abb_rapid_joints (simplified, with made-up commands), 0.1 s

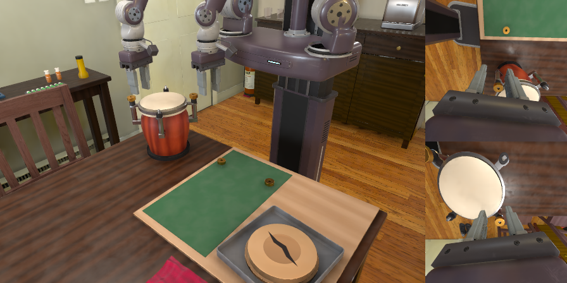R joints 5 22 34 90 0 34 67, 455 -224 252, 1 0 -100, 95 30 1, 42. L joints -47 14 40 98 1 28 -46, 297 -68 245, 0 -1 -100, 100 -5 0, 42. Torso joints 808. Base. Camera 895 634 597, -56 -65 -51, -75 67 -3
T_ROB_R: MoveAbsJ [5.0,22.0,33.5,89.9,0.0,33.7,67.3], v10, fine, tool0;
T_ROB_R: g_MoveTo 41.9;
T_ROB_L: MoveAbsJ [-47.1,14.1,39.8,97.7,0.7,28.3,-46.3], v10, fine, tool0;
T_ROB_L: g_MoveTo 41.9;
Set_torso [807.5];
Set_base [0.0,0.0,0.0];

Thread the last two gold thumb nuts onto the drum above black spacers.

T_ROB_R: MoveAbsJ [-0.6,18.6,35.3,94.1,0.0,31.4,59.3], v300, fine, tool0;
T_ROB_L: MoveAbsJ [-41.1,8.3,42.8,105.5,0.4,23.8,-23.2], v400, fine, tool0;
Set_base [-0.2,-0.1,0.0];
